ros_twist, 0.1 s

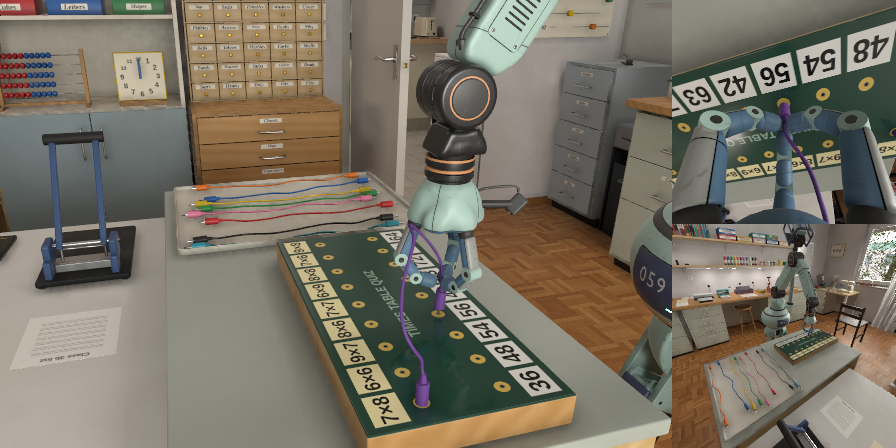R 458 -1 83, 0 0 -100, 70 72 0, 9, tips 0 -12 132, 11 6 132, -11 7 132. Base. Camera 765 611 436, -24 -90 -37, -97 26 0

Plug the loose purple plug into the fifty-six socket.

twist: {linear: {x: 0.000, y: 0.000, z: -0.021}, angular: {x: 0.00, y: 0.00, z: 0.00}}
gripper: {position: 0.009}
thumb: {thumb_x: 0.000, thumb_y: 0.000, thumb_z: 0.000}
index: {index_x: 0.000, index_y: 0.000, index_z: 0.000}
middle: {middle_x: 0.000, middle_y: 0.000, middle_z: 0.000}
cmd_vel: {linear: {x: 0.000, y: 0.000}, angular: {z: 0.00}}
